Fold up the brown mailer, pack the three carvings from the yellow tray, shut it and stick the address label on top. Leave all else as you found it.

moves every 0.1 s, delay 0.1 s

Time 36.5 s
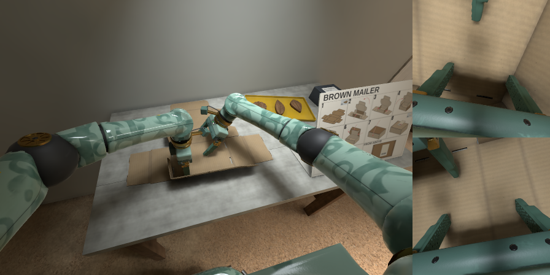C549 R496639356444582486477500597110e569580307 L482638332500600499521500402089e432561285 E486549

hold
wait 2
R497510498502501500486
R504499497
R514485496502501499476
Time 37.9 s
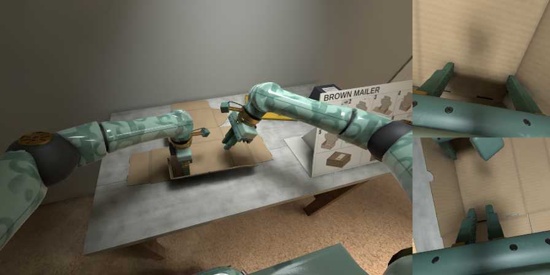C549 R520618335459591493479498598016e603567300 L483639332500600500521500402089e433560285 E486549

R529495456508502493500
R526502457510503495497
R521511461510503497500
R515519469509503498500
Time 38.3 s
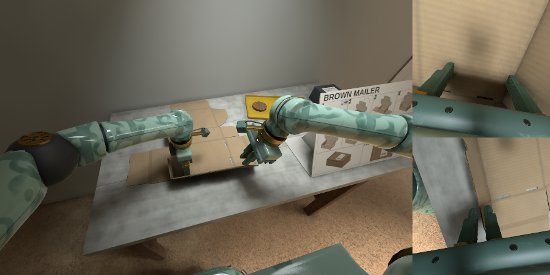C549 R533616317468595507483487598013e618560289 L483639332500600500521500402089e433560285 E486549

R506528484506502499500
R500534498504501500519
R502532512
R505526521502500500540
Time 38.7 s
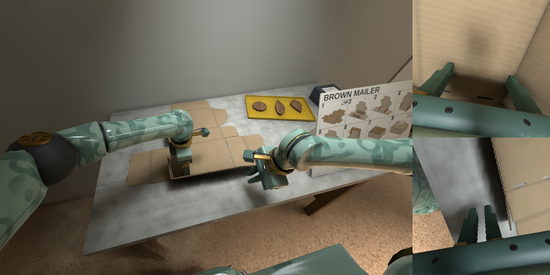C549 R536627309470594518486477596022e622563282 L483639332500600500521500402089e433560285 E486549

R501516527501500500533
R495508528498500499529
R484506523492499498500
R471497515487498498505
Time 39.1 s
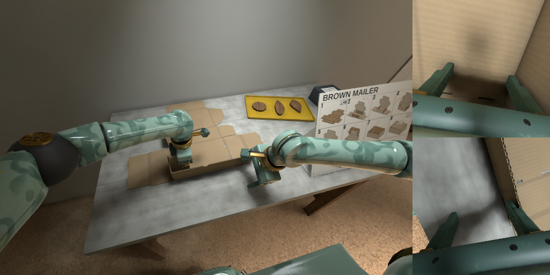C549 R536634319470594519485475596090e619567285 L483639332500600500522500402089e433561285 E486549

R465489502485497497500
R463486493485496497484
R465488490490497498500
R470492490496498499464
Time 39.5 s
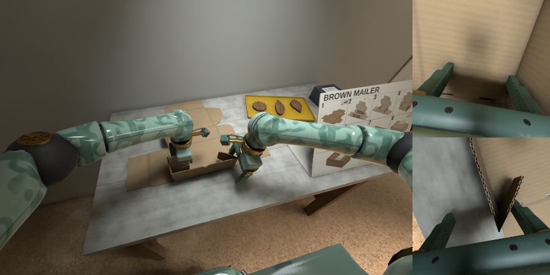C549 R523630320474596499480496598080e605570297 L483639332500600500522500402089e432560285 E486549

R479496497
R487499506500500501462
R491500510
R493501508499500500500
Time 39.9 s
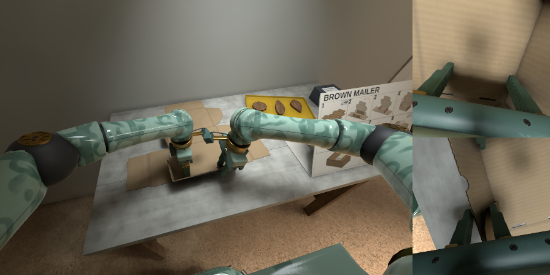C549 R513628319474597496479498598022e597571302 L483639332500600500522500402090e433560285 E486549

R495504502
R496502498
R499492497
R501479498497500501503
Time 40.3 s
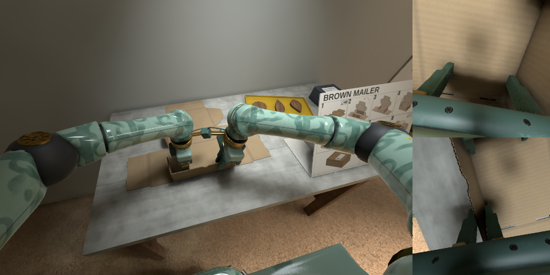C549 R512627322475597498479497598015e595571303 L482639332500600500521500402090e432560285 E486549

R504468499498500501500
R500500500500500500500 L500500500500500500500
hold
hold
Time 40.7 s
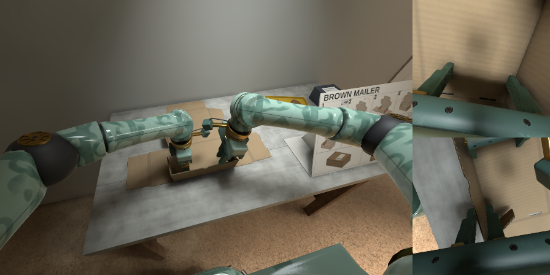C549 R512621322474597497479498598019e596567304 L483639332500600500521500402090e432560285 E486549

R498511499500500500500
hold
hold
hold
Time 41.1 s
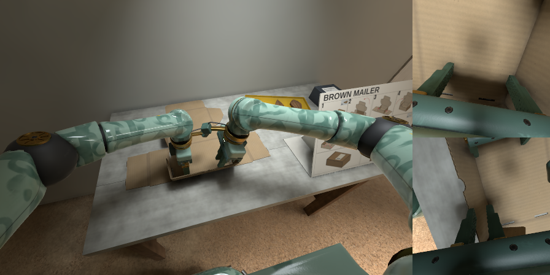C549 R512622322474597496479499598019e596568304 L483639332500600501521500402089e432560285 E486549

hold
R500502502501500500481
R503491505
R509481512501500499512
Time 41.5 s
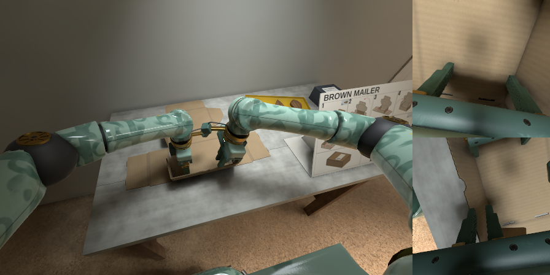C549 R512622321474597495479499598001e596568304 L483639332500600500521500402089e432560285 E486549

R519480527501498498500 L500504499
R529485542500498497520 L500507499
R531492549499504496500
R528498549499511496517
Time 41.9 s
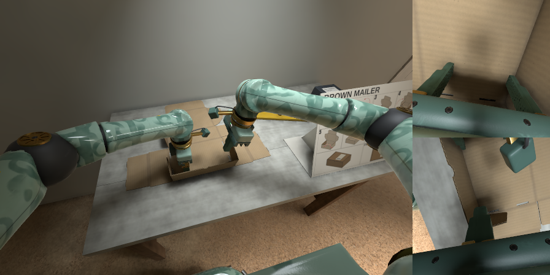C549 R520615333477597496477499597000e598562305 L483639332501600500521500402090e432561285 E486549

R520504540498521495500
R512508531498531495493
R509511529498540495500
R510513531497544495497
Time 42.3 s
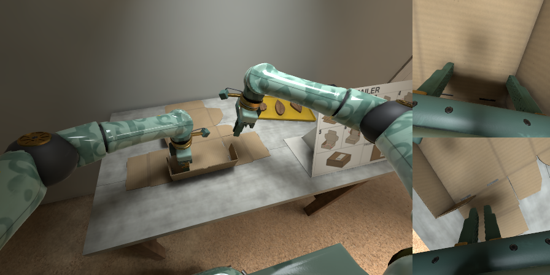C549 R529616351483599498507503600012e595560307 L483639332500600500521500402090e432560285 E486549

R510514532497546494500
R510514531497547494493
R510514531498546494500
R510515530498543494500
